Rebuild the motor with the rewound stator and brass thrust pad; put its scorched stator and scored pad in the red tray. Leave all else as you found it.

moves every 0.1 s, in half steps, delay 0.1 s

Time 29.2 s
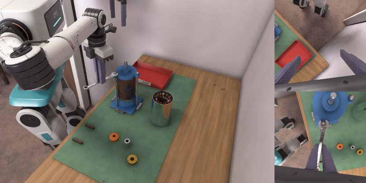C541 R466632416499600500573501431013e441568345 L474613532500600500449500586128e422552586

R523498487500462498500e496500496
R524500489500464496500e496496498
R524500491500464498500e500502500
R526498493500464498500
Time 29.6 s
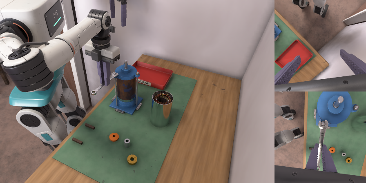C541 R470632413500600500589500455012e440568344 L474613532500600500449500586128e422552586

R524498495500466498500
hold
R502500502500500498500
R498500502500506498500
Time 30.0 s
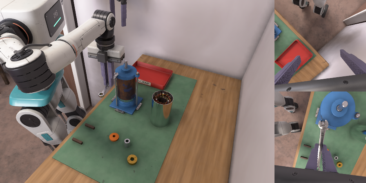C541 R474632412500600499596500472012e441569345 L474613532500600500449500586128e422552586

hold
hold
R501500486
R503496470
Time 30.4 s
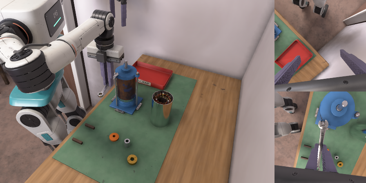C541 R473632411500600499595500470012e441569344 L474613532500600500449500586128e422552586

R513478471502500500500
R531462483500498500500
R558470497500492500500
R584488504500488500500
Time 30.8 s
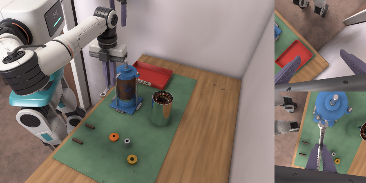C541 R478627406500600500596500472012e438569342 L474613532500600500449500586128e422552586

R594498506500488500500e544492542
R590502504498490498500
R566508505498492496500
R540518504500494498500
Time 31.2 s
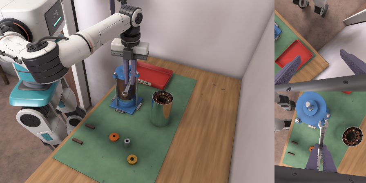C541 R497627408499600500598501480012e447568351 L474613532500600500449500586128e422552586

R520522499
R504524500
R498514500
R500504500
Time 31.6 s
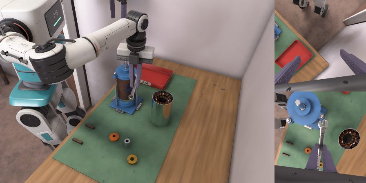C541 R501631408500600500598500482012e450570354 L474613532500600500449500586128e422552586

R500500500
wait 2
R498502506
R499502512
R499502516
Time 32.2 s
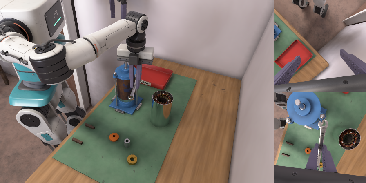C541 R501632409500600500598500482012e450570354 L474613532500600500449500586128e422552586

R499500514
R498500508
hold
hold
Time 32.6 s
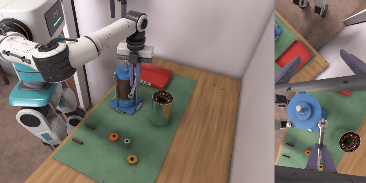C541 R501632411500600500598500482012e451570355 L474613532500600500449500586128e422552586

R498500510
R499502516500498500500
R509502512500484500500
R518500503500470500500
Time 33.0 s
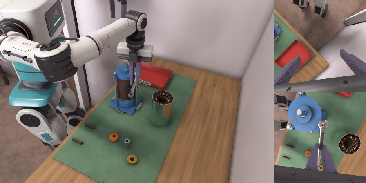C541 R501632413500600500599500484012e452570356 L474613532500600500449500586128e422552586

R522500503500464500500
R528498503500458498500
R530498505500456498500
R528498507500456498500
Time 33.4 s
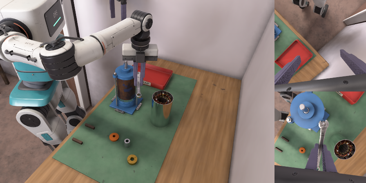C541 R505632413499600500600501508013e454571359 L474613532500600500449500586128e422552586

R526498509500458498500
R527498511500460498500
R525498513502460498500
R523498513502462498500
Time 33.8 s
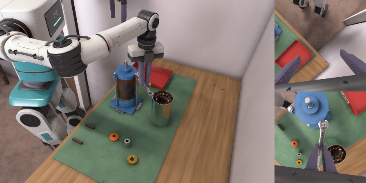C541 R511632415500600499593501537013e457571363 L474613532500600500449500586128e422552586

R521498515500462500500
R519498517500462500500
R517500517502464500500
R515500517502466500500
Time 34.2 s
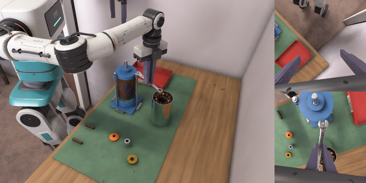C541 R516632418500600499579501562012e459572368 L474613532500600500449500586128e422552586

hold
R498498502500500500500e498492500
hold
hold
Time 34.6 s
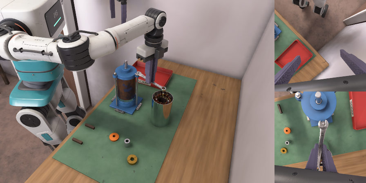C541 R517632419500600499573500569012e460571370 L474613532500600500449500586128e422552586

hold
R514498491
R527496483
R521478477500508498500
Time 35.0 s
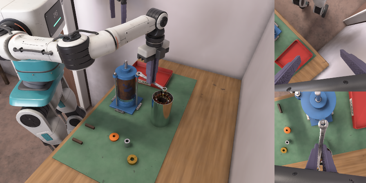C541 R519632418500600500573501569012e461571371 L474613532500600500449500586128e422552586

R503462478500518498500
R487468473500528498500
R479488471500534500500
R476500467500536502500
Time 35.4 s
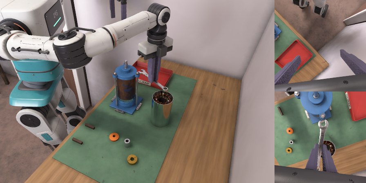C541 R519626412501600500583499556012e459569369 L474613533500600500449500586128e422552586

R476506467500536502500
R475510469500536500500
R475514469500536500500
R476520467500536502500
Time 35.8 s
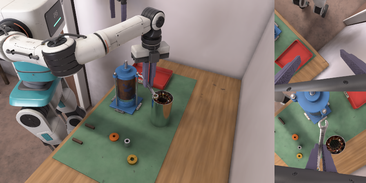C541 R513628405501600500595500531012e455569361 L474613532500600500449500586128e422552586

R476524467500538502500
R477526469500538500500
R477528469500536500500
R476530467500536500500
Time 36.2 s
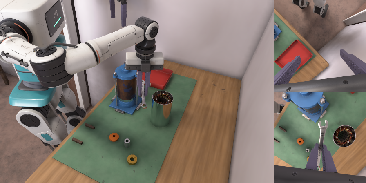C541 R508633398500600500600500503012e450572353 L474613532500600500449500586128e422552586

R477530469500536500500
R475528469500536500500
R477528469500536500500e471508471
R477528469500536500500e471506473
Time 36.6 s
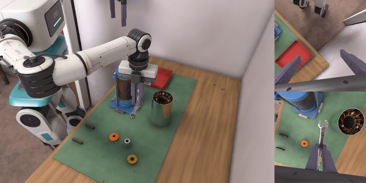C541 R503640391500600500597500475012e444575346 L474613532500600500449500586128e422552586

R474530467500536500500e469508473
R476530467500536500500
R476528467500536500500
R477528469500538500500
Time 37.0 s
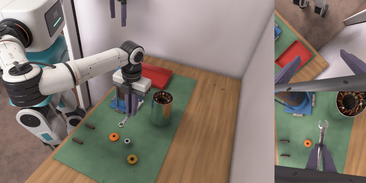C541 R498647384500600500586499449012e437577340 L474613532500600500449500586128e422552586

R477528469500538500500
R477528469500536500500
R475528469500536500500
R476528467500536500500
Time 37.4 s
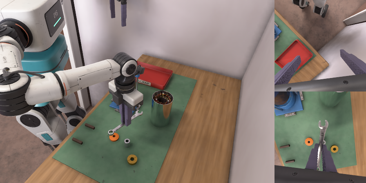C541 R492653377500600500568499427012e431580336 L474613532500600500449500586128e422552586

R476528467500536500500
R477528469500536500500
R477528469500536500500
R476530467500536500500
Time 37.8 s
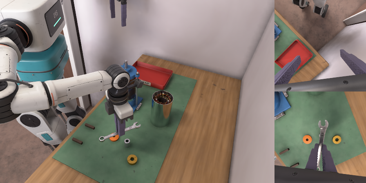C541 R487660370501600500545499411012e424582332 L474613532500600500449500586128e422552586

R477530469500536500500
R475528469500536500500
R474528467500536500500
R477528469500536500500
